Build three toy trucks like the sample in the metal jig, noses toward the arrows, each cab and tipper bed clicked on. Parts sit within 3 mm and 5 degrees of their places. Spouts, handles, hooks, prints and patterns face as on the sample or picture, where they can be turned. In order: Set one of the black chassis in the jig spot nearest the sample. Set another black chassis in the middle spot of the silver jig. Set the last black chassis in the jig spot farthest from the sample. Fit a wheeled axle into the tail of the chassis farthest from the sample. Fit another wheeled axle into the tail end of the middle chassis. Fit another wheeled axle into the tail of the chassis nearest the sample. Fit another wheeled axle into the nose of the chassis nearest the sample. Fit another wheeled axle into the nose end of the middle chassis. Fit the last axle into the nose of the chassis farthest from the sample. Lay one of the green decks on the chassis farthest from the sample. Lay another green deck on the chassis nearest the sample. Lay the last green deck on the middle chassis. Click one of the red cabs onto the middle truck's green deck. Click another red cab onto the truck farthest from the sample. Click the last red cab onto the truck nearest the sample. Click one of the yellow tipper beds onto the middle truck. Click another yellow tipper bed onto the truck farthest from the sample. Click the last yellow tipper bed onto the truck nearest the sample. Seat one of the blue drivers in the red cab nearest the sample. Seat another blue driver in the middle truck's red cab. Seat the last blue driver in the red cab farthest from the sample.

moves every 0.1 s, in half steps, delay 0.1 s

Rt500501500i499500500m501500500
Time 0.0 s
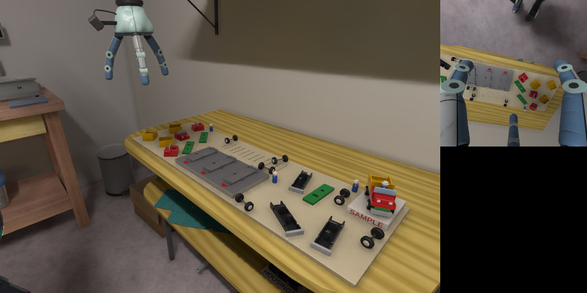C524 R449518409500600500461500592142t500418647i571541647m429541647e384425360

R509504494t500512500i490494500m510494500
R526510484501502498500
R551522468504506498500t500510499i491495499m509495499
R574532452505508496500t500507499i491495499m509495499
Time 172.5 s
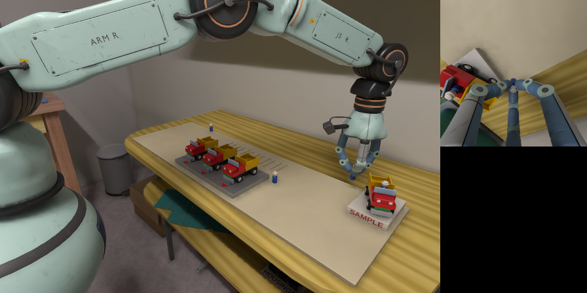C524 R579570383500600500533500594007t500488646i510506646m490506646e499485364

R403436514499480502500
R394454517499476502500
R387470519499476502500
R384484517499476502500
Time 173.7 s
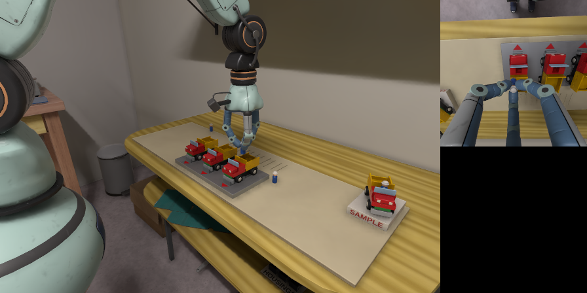C524 R511560394501600500484500599007t500488646i510506646m490506646e457434367

R493520503
R498510499
hold
R500500500
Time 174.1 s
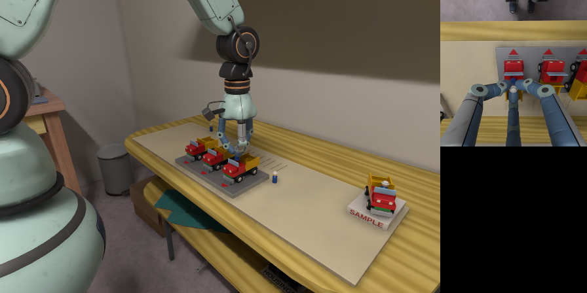C524 R509564394501600500482500598007t500488646i510506646m490506646e458435368

hold
R500502500
R498508499
R495512496
R498512499500498500500
R502510501i493496496m507495496
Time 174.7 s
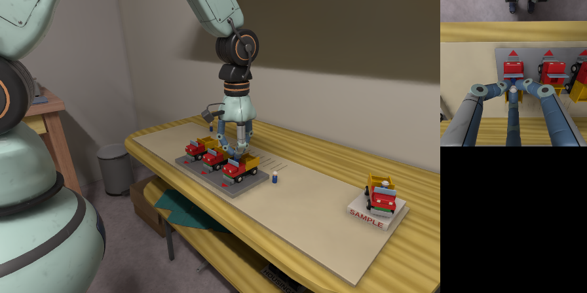C524 R508565394500600500482500598007t500488646i510506646m490506646e459436369

R502508504
R502506504
R502506501
hold
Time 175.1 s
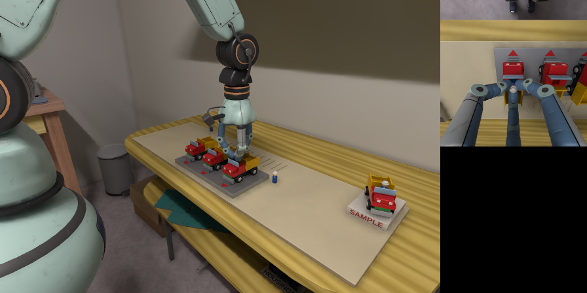C524 R509567395500600500481500598007t500488646i510506646m490505646e460437369

R500502500
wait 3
Rt500503499i497498499m504498498
Rt500501500i499500500m501500500
Rt500498500i502501500m498501500
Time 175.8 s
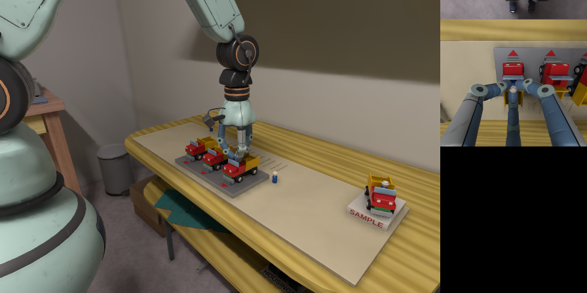C524 R509568395500600500481500598008t500488646i510506646m490505646e460437370

Rt500496500i503502500m496502500
Rt500494500i505503500m494503500
Rt500493500i506503500m494504500
Rt500493501i504502500m494504501
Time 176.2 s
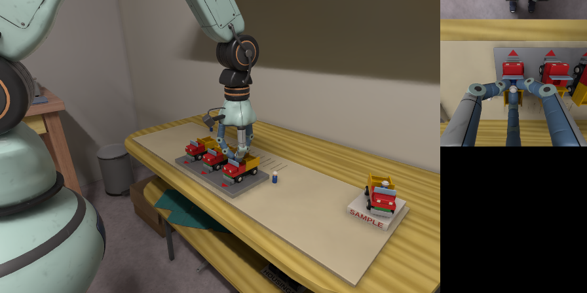C524 R509568395500600500481500598013t500485646i513507646m487507646e460437370

Rt500494501m497502500
Rt500495501i502501500m500501500
R498498499t500499500i499499499m503499499
R498492499t500504499i494496498m507496498
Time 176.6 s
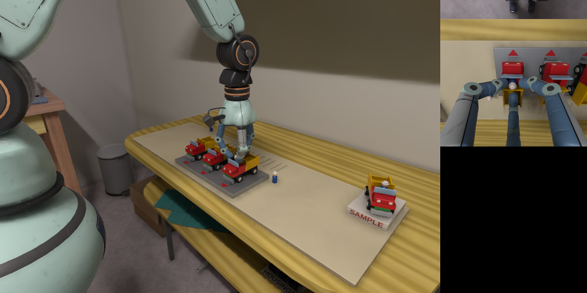C524 R509568395501600500481500598024t500480646i516509646m482510646e460437370

R500484500t500507498i492495496m508495496
R501484498i493496497m506496497
Rt500498502i504503502m496502502
R500498500
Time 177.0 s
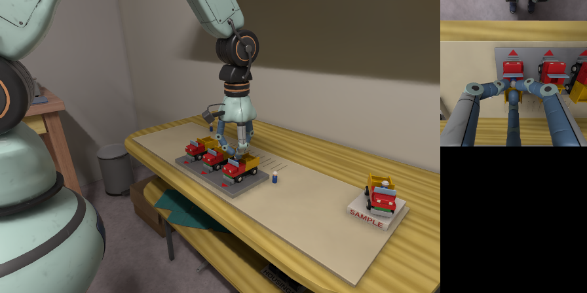C524 R509565394500600500481500598009t500485644i510505643m490506643e459436369

Rt500496502
Rm497502501
hold
R503490500t500503499i497498499m503498499
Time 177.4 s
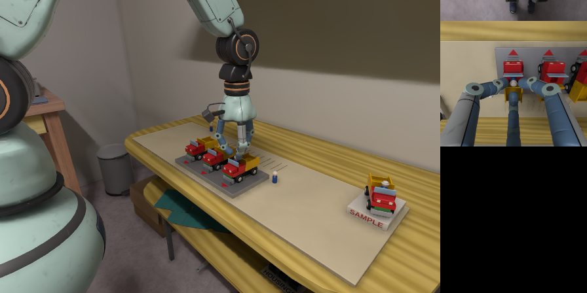C524 R509565394500600500481500598021t500481647i516509646m484509646e459436369

R507472500500496500500t500507497i492495496m508495496
R530472500500484500500t500503499i497498499m503498499
R566488501500466500500t500499501i502501501m498501501
R592512503500452500500
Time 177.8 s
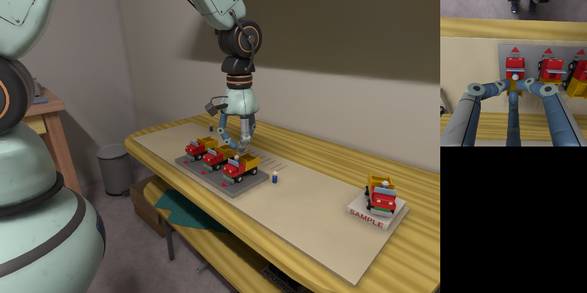C524 R512561394501600500476500597010t500486645i511506644m489506644e458435367

R598530502500448500500
R582544500498456499500
R556550501498470499500t500499500
R530544502501482498500
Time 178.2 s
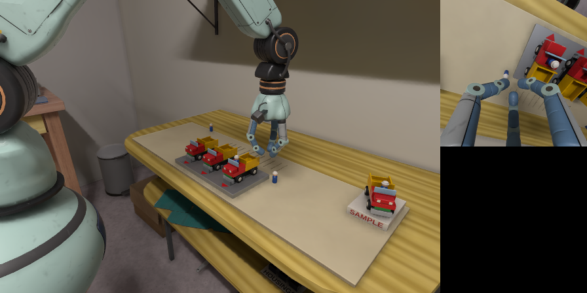C524 R531566394500600500444500583018t500483646i515508646m485508646e471445370

R512530501
R503514500
R500506500
hold
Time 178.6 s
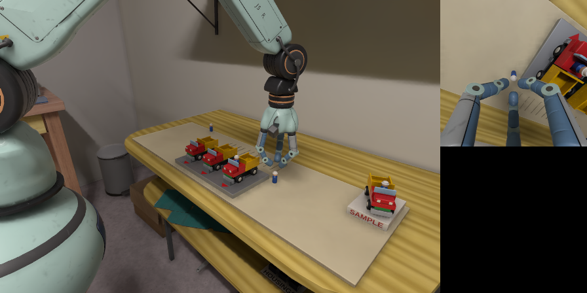C524 R535573395500600501438499578018t500482646i515508646m485508646e476451371

hold
hold
R498512499
R500526497
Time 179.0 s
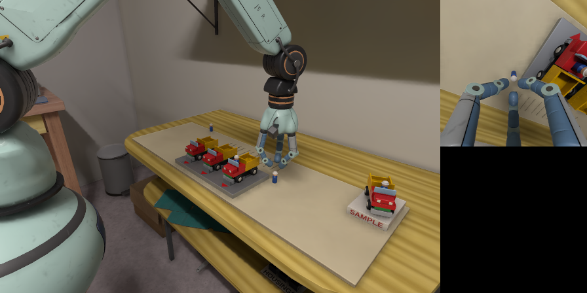C524 R535573395500600501438500578019t500482646i515508646m485508646e476451371

R501534498
R500532500
R500526500
R500516500
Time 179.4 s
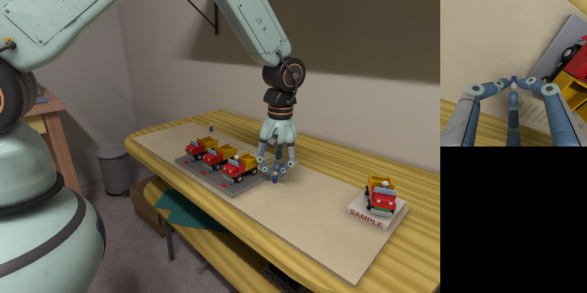C524 R535580394500600501438500578019t500482646i515508646m485508646e479454372

hold
R500502500
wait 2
Rt500505500i497498500m504498500
hold
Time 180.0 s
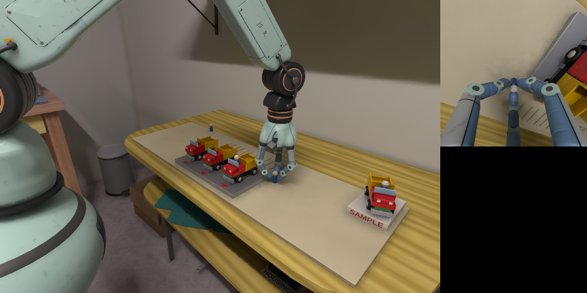C524 R535582394500600501438500578018t500482646i515508646m485508646e479455372

Rt500505500i497498500
Rt500505500i496498500m504498500
Rt500505500m504498500
Rt500501499i499499499m501499499
